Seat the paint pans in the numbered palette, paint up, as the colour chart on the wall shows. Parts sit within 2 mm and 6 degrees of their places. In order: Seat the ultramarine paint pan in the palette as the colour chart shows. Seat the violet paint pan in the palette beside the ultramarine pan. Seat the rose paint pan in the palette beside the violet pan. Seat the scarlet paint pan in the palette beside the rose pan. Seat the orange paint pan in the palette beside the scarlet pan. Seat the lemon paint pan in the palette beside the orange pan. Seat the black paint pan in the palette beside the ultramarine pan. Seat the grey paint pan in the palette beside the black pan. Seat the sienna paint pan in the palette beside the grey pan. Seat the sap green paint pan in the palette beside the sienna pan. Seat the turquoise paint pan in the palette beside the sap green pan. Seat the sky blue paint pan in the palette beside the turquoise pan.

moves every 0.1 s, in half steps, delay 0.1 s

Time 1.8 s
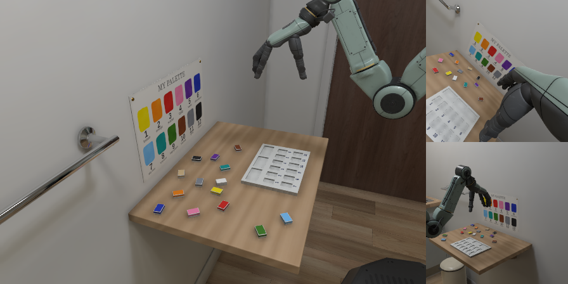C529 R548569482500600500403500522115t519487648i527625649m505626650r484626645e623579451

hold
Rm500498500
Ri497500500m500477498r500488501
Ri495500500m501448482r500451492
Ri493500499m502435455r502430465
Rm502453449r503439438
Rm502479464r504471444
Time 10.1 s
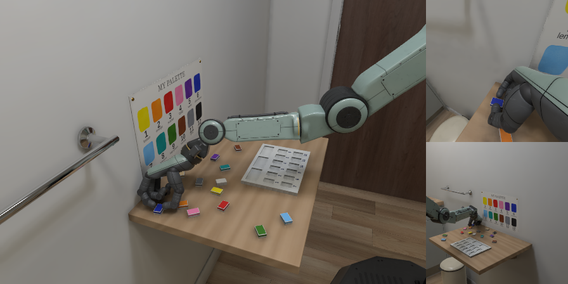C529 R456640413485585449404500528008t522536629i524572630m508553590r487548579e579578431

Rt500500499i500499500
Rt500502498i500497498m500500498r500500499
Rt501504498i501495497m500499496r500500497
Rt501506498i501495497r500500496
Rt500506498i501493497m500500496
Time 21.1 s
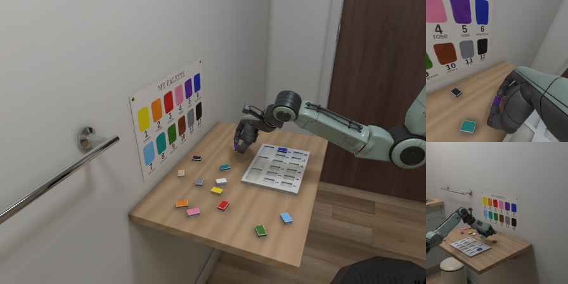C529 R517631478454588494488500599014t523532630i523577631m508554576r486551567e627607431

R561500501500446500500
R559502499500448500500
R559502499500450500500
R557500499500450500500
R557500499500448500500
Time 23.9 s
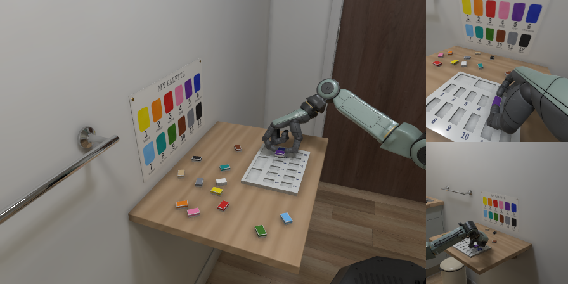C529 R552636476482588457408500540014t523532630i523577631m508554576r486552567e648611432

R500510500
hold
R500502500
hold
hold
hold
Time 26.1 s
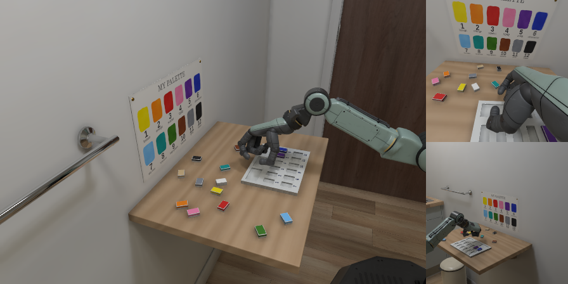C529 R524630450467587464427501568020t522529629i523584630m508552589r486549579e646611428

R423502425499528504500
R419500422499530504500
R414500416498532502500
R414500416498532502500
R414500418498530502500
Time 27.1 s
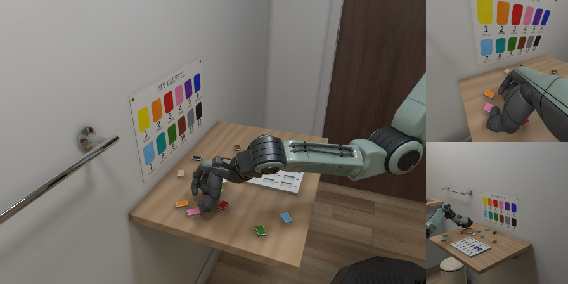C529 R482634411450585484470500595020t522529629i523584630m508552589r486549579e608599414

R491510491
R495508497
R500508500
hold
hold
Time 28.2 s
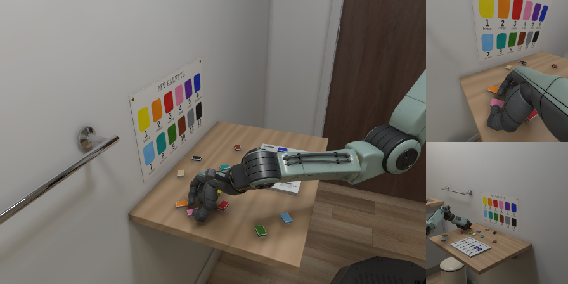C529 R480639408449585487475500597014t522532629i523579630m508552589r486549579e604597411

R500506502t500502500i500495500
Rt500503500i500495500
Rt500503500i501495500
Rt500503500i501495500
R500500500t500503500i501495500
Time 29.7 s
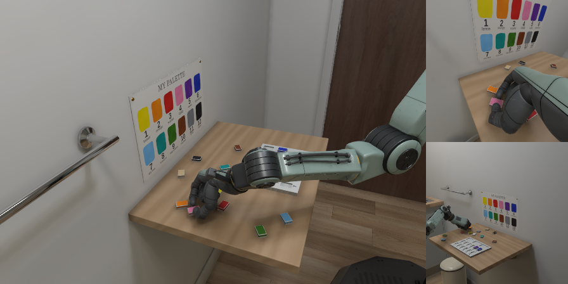C529 R481638410448585487476500597006t522536629i524571631m508552581r486549573e605597412

R567474556500520500500m500501497r500501497
R582480570500526500500
R593484579500530498500
R597492580500530498500m500501499r500501498
R598498582500530500500
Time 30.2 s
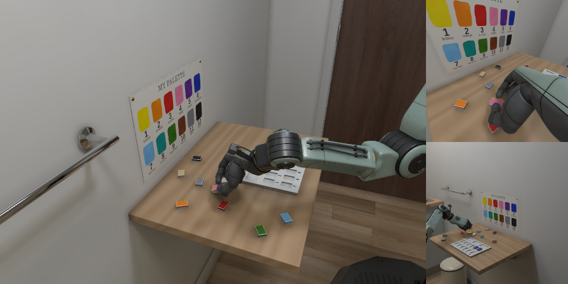C529 R501631426447585497496500600007t522536629i524571631m508553577r486550569e618604417

R598502584502530500500
R598502582502530498500
R598502582502530498500
R596502580502530500500
R588500573502528500500
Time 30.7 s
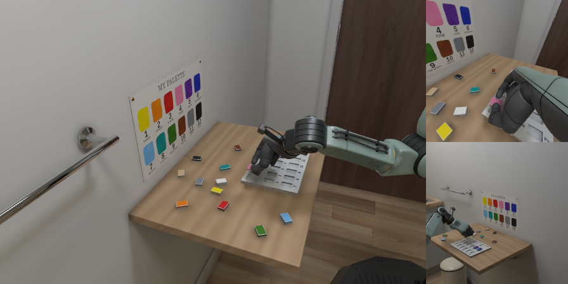C529 R525631447448585510520501598007t522536629i524571631m508554576r486551567e636609423

R577500565500526498500
R559504552500520498500
R540506536502514500500
R523508521502510500500
R512510510
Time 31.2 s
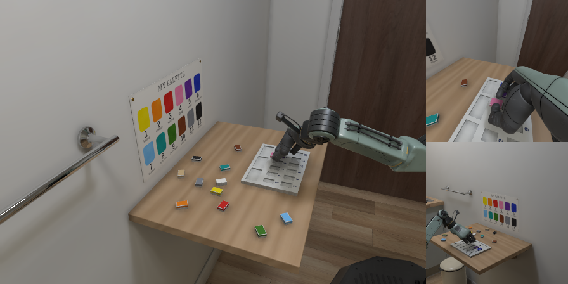C529 R547631465452585522542501591007t522536629i524571631m508554576r486551567e647611425

R505512503
R502510500
R500508500
R500506500
R500504500
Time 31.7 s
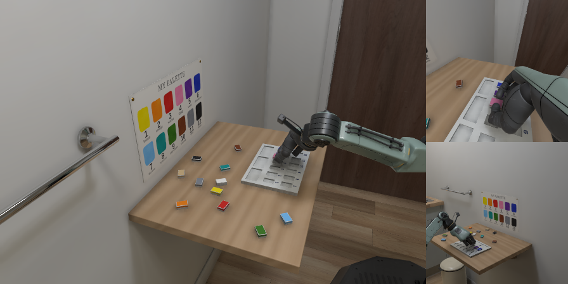C529 R548634467452585523544500590007t522536629i524571631m508554576r486551567e648611425

hold
hold
R500500500
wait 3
R501504504500498500500
R501510508500494500500
R501512506
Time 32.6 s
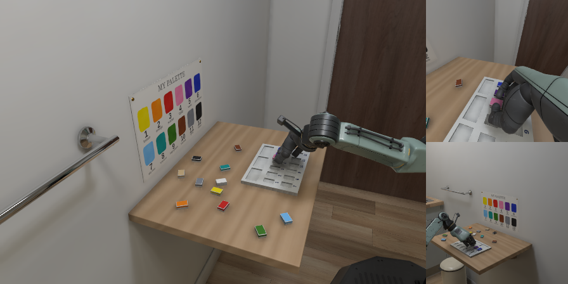C529 R548635467452585523543500590007t522536629i524571631m508554576r486551567e649611425

R500510502
R500508500
R500508500
R500506500
hold
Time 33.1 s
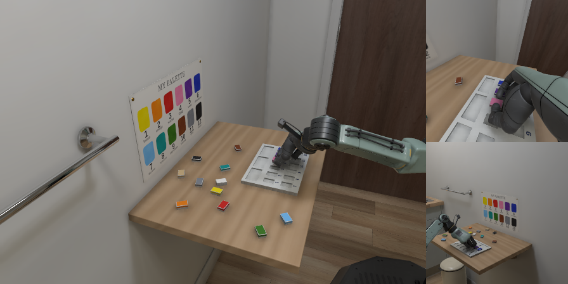C529 R548638468452585522541500591007t522536629i524571631m508554576r486551567e651611426

R500502500
hold
hold
hold
Rt501504498i501497499
R498502500t499500500i500499500
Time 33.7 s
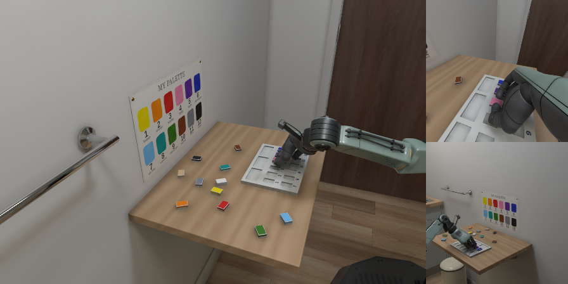C529 R548638468452585522541500591007t522536629i524571631m508554576r486551567e651611426

R498500500t500499500i500501500
R500496502
R500486502t501498500i500502500
R500476498t500496500i499506500m500499505r500498505
R492466489500492500500t500493501i499509500m500498509r500499506
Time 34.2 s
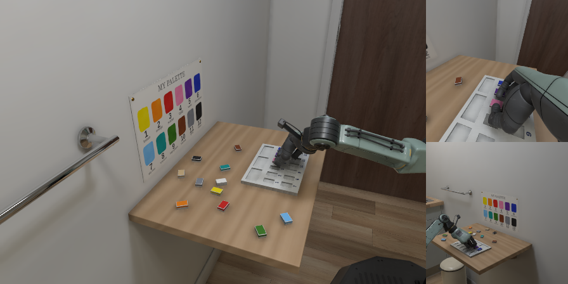C529 R548638468452585522541500591008t522536629i524572631m508554576r486551567e650611426

R481462481500484498500t500492500i499510499m500498509r500499506
R464474467500472498500t500496499m500500507r500499507
R452492451500460498500t500500499m500500505r500499506
R442500438499450496500r500499505
R435498433499444496500m500500502
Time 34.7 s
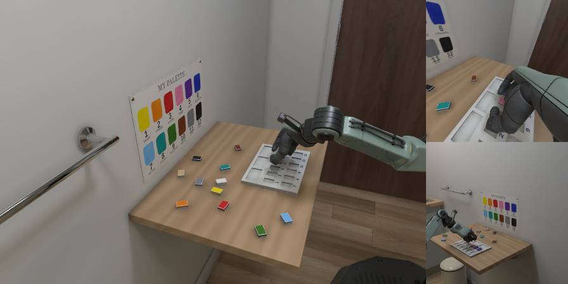C529 R541630460450586511522500598021t522528629i523583630m508552587r486549577e648611425

R430498430499442496500
R430500426499440496500
R428500426500440498500
R428500428500440498500
R430500428500442498500
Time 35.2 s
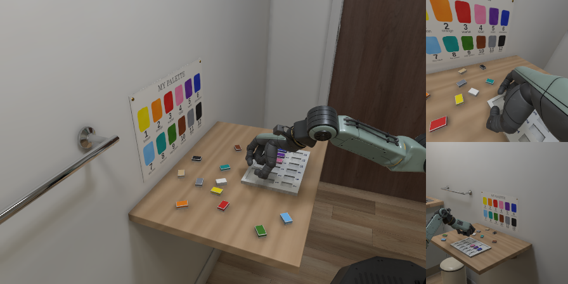C529 R522630439455588485468500595020t522529629i523583630m508552589r486548579e643610425

R430502428500442498500
R435510433502446498500
R442518442502452498500
R457520456500464500500
R469516468498474500500
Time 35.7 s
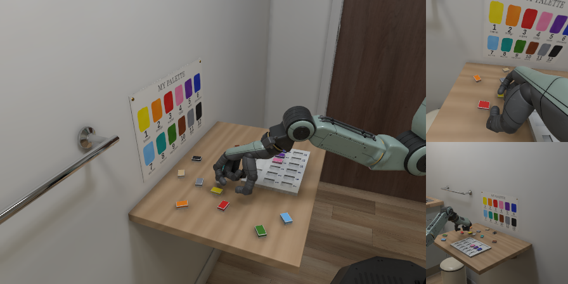C529 R505632420471590467425500566020t522529629i523583630m508552589r486548579e629608425

R483514482498484500500
R493512493
R500512498500498500500
R500508498
hold
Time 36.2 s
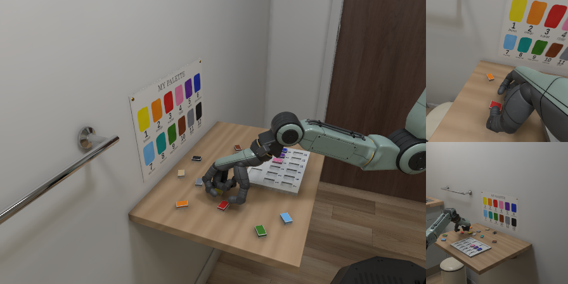C529 R500636415476590463417501556020t522529629i523583630m508552589r486548579e625607425

hold
hold
R502506498t500503500i500497500
R502514498500498500500t500505500i500495500
R500516498
R500512500t500503500i500496500
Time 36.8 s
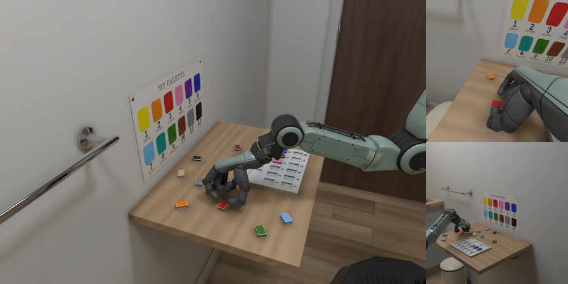C529 R501638414476590463416500555017t522531629i523581630m508552589r486548579e626607425

R500508500i500496500
R500506500t500501500i501495500
Rt500502500i501495500
Rt500504500i500495500
R500500500t500504500i500496501
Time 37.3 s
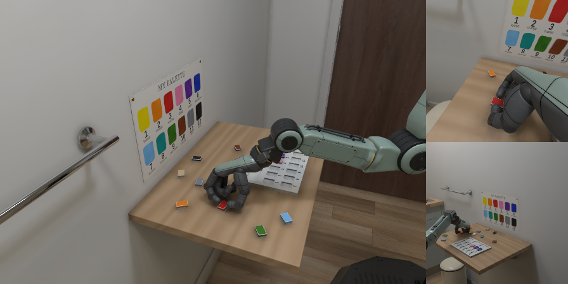C529 R500640414476590463416500554009t522535629i524574630m508552589r486548579e626607425

Rt500504500i500495501
Rt500499499i500499499
Rt500501498i501497497m500500499r500500499
Rt500504497i501496496m500500496r500500496
Rt501506498i501495498
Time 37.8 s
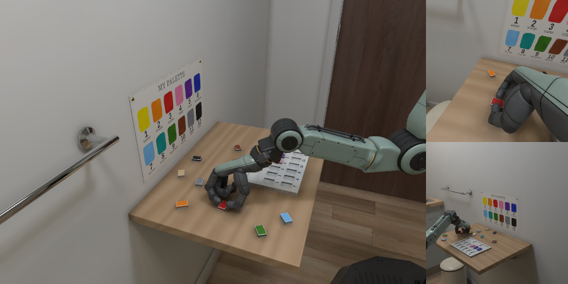C529 R500640414476590463416500555007t522536629i524571630m508552589r486548579e626607425

Rt501506498i501494498m500500496r500500496
R500494500m500500496r500500497
R500486502t501507497m500500496r500500497
R507478509500508500500i501494497m500500496r500501497
R519472517500518500500
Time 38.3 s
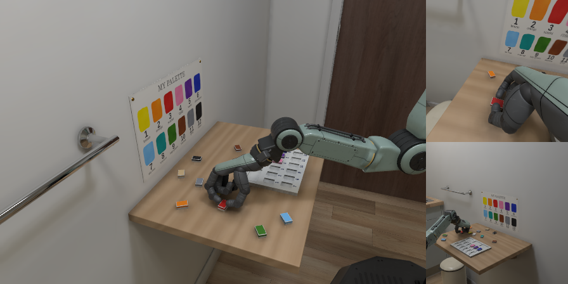C529 R500639414476590463416500555006t522537629i524571631m508552582r486549573e626607425

R533472529500528500500m500500496r500501497
R545474542500540500500
R555480552500552500500m500501497r500501497
R562484557502558500500
R564492561502560498500
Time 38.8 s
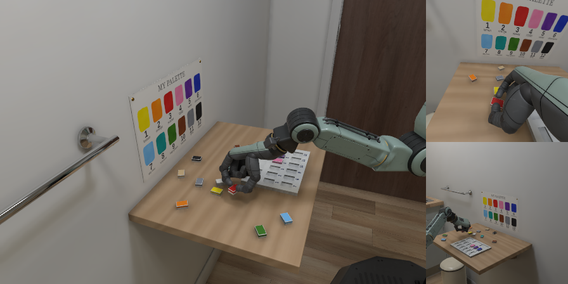C529 R510632424465590472438500578006t523537629i524571631m508553577r486550569e634609424

R564498561500560498500m500501499r500501499
R562502561500562500500
R562502561502562498500
R562500559502560498500
R562502559502560498500
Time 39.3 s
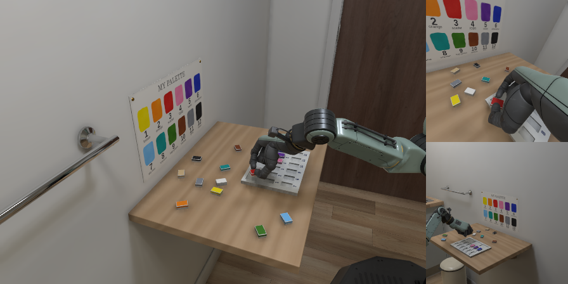C529 R527631442456590495491501600007t523537629i524571631m508554576r486551568e640610424

R557502556502556498500
R550500547502550498500
R538504537500538498500
R526506526500528498500
R515508516502516498500
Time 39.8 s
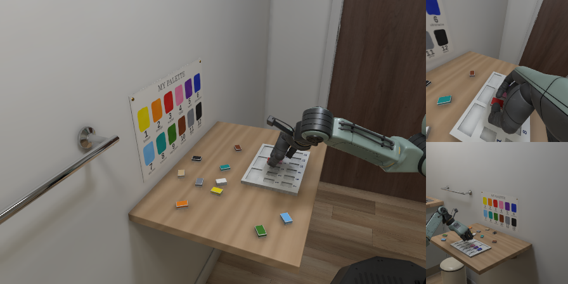C529 R542631457458590516537501593007t523537629i524571631m508554576r486551568e639610424

R507510507502508498500
R505512503
R500512502
R500508500
R500506500
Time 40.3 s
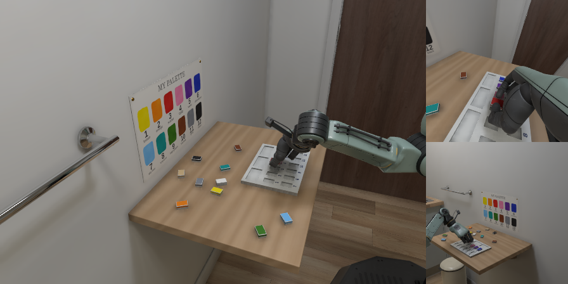C529 R544633459461590520545500589007t523537629i524571631m508554576r486551568e638610424

hold
R500502500
hold
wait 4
R500504500500498500500
R500510500500496500500
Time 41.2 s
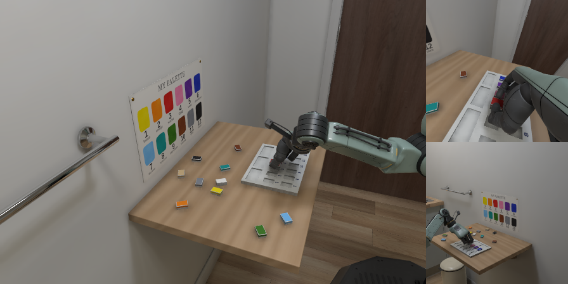C529 R544635459461590520545500589007t523537629i524571631m508554576r486551568e638610424

R500512500
R500510500
R500508500
R500508500
R500506500
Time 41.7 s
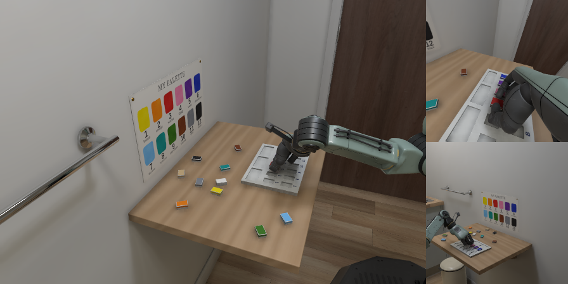C529 R544638459461590519543500590007t523537629i524571631m508554576r486551568e640610425

hold
hold
R500502500t500505498i501495497
Rt500502499i500498499
R500498500t500499500i500501500
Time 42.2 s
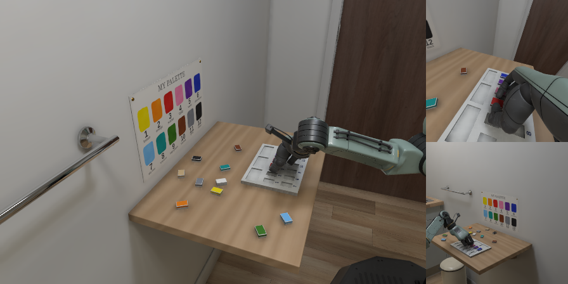C529 R544639459461590519543500590007t522537629i524571631m508554576r486551568e640610425

R500494500
R500486500t500498500i500502500
R498476498500498500500t500497500i499505500m500499504r500499504
R487466492500496500500t500494501i499508500m500499507r500499506
R471462484500494502500t500492500i499510500m500500507r500499506
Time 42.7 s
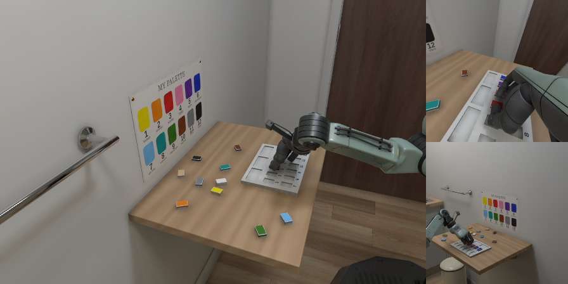C529 R544635459460590519542500591011t522534629i524575631m508553578r486551570e639610424

R449476472500488502500t500495500m500500507r500499506
R429492460500484502500t500499499m500500506r500499506
R413500451501480504500m500499506r500499505
R402500444501476504500r500499503
R398500443501476504500
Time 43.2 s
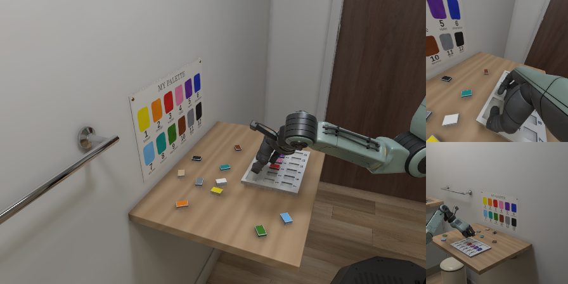C529 R525630448456589513529500596020t522529629i523583631m508553589r486549579e628608422

R398500441501476506500
R398500441499474506500
R398500441499474506500
R398498443499474506500
R398500445499474506500
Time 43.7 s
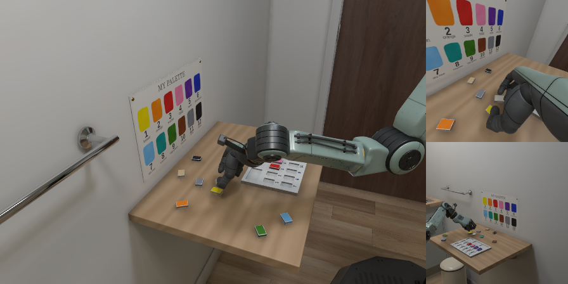C529 R496630432451587503506500600020t522529628i523583631m508552590r486548580e610601417

R407510448499478506500
R420520454499480504500
R438520465499484504500
R456516477499488504500
R476514488
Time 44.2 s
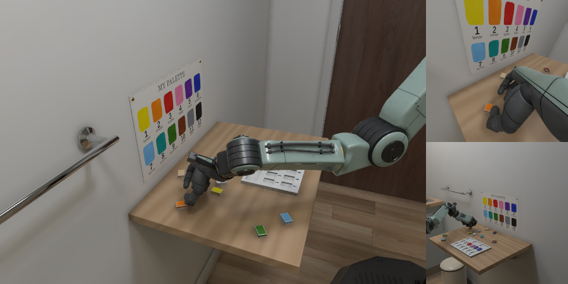C529 R474634419448585494488500599020t522529628i523583631m508552590r486548580e596592412

R489512496
R496510499500498500500
R500508500
hold
hold
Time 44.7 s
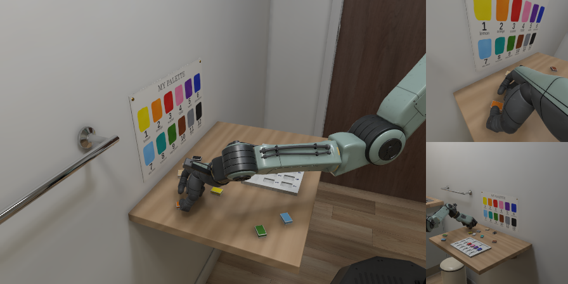C529 R471636417448585492486500599020t522529628i523583631m508552590r486548580e593590411

hold
R502506500t500503500i500496499
R502514498500498500500t500505500i500495499
R502516498i500495500
R500512500i501495500
R500508500t500502500i501495500
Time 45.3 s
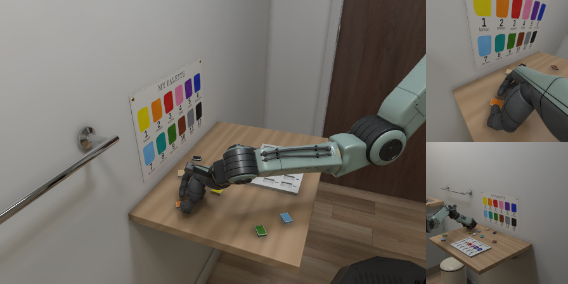C529 R472639417448585492485500599015t522532629i523580630m508552590r486548580e594590412

R500504500i501495500
R500502500t500503500i500495500
Rt500503500i500495500
Rt500504500i500495500
Rt500499500i500499500
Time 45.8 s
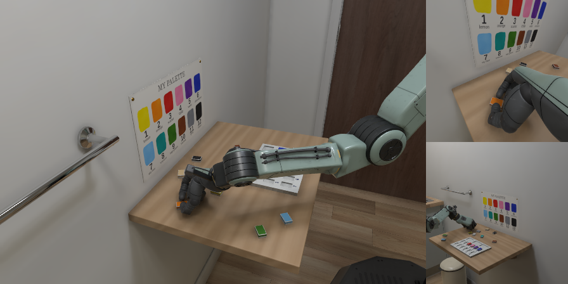C529 R472640417448585492485500599007t523536629i524572630m508552590r486548580e594590412

Rt500501499i501498499m500500499r500500499
Rt500504497i501496497m500500496r500500497
Rt500506497i501495497r500500496
Rm500500496
Rt500506498i501493497m500500496r500500497
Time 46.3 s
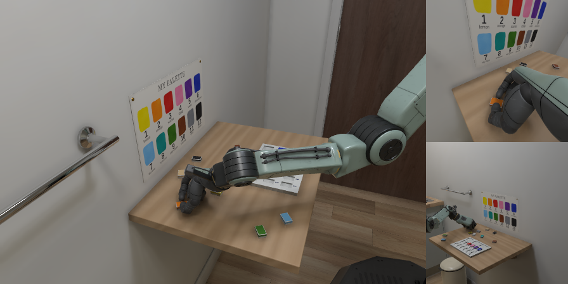C529 R472640417448585492485500599006t522537629i524571631m508553586r486548577e594590412

R500494500m500500496r500500497
R502486502m500500496r500500497
R515478508500504500500t501506497m500500496r500501497
R533474515500508500500m500500496r500501497
R559474525500514500500
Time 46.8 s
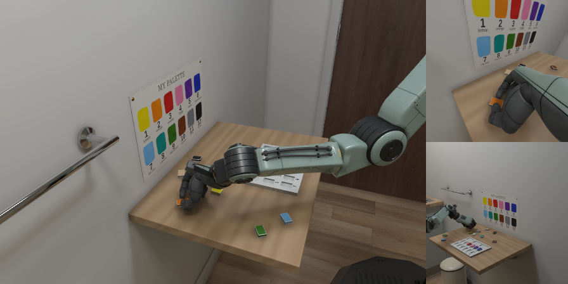C529 R472638417448585492485500599006t522537629i524571631m508553581r486549573e595591412

R581476536500520500500m500501497r500501497
R598478545500524500500
R611484549500528500500
R618492552500530500500r500502498
R618498552502528500500
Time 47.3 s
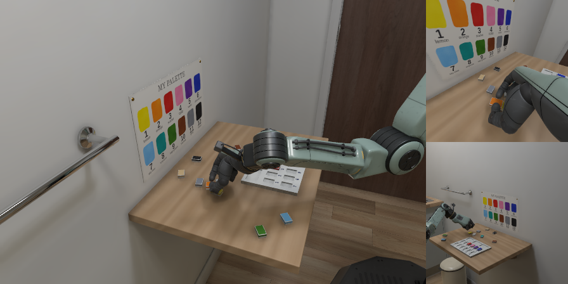C529 R496631429447585502505501600007t522537629i524571631m508554576r486550569e611601416

R616502553502528498500
R614502553502530498500
R605502548502528498500
R592502542500524500500
R570504534500518500500
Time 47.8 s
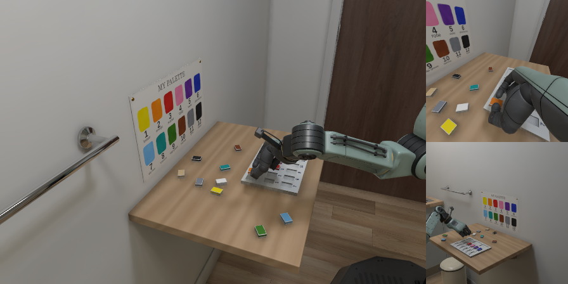C529 R528631443449585516531500595007t522537629i524571631m508554576r486552567e632608421

R550506525502514498500
R528510514502510498500
R513512506
R505510503
R502510502
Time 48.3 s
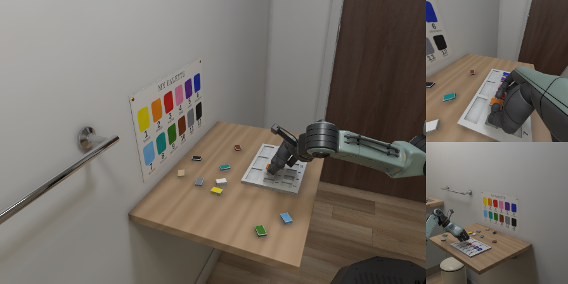C529 R540633449451585522541500591007t522537629i524571631m508554576r486552567e640610423

R500508500
R500506500
R500504500
hold
hold
